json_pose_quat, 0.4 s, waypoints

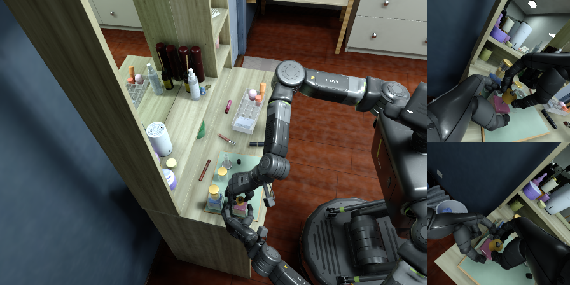R 547 19 91, 0 0 -100, 100 -2 0, 20, tips 14 30 124, 24 65 125, 6 64 124, -10 40 61, -21 40 55. L 550 27 55, -14 -93 -34, -99 15 0, 47, tips 15 -16 124, 24 -77 125, 6 -78 125, -10 -43 56, -22 -41 51. Base. Camera 534 505 1154, 8 -56 -82, -100 -2 -9
{"right": {"position": [0.547, 0.019, 0.091], "rotation": [0.002, -0.714, -0.700, -0.002], "gripper": 0.020, "thumb": [0.014, 0.030, 0.124], "index": [0.024, 0.065, 0.125], "middle": [0.006, 0.064, 0.124], "ring": [-0.010, 0.040, 0.061], "little": [-0.021, 0.040, 0.055]}, "left": {"position": [0.550, 0.027, 0.055], "rotation": [0.436, 0.534, -0.621, 0.373], "gripper": 0.047, "thumb": [0.015, -0.016, 0.124], "index": [0.024, -0.077, 0.125], "middle": [0.006, -0.078, 0.125], "ring": [-0.010, -0.043, 0.056], "little": [-0.022, -0.041, 0.051]}, "base": [0.000, 0.000, 0.000]}

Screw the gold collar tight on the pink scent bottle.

{"right": {"position": [0.549, 0.021, 0.091], "rotation": [-0.001, -0.945, -0.327, 0.000], "gripper": 0.005, "thumb": [0.018, 0.044, 0.119], "index": [0.023, 0.056, 0.123], "middle": [0.006, 0.058, 0.122], "ring": [-0.010, 0.040, 0.058], "little": [-0.021, 0.041, 0.052]}, "left": {"gripper": 0.032, "thumb": [0.016, -0.034, 0.121], "index": [0.023, -0.068, 0.124], "middle": [0.006, -0.069, 0.123], "little": [-0.022, -0.041, 0.050]}}
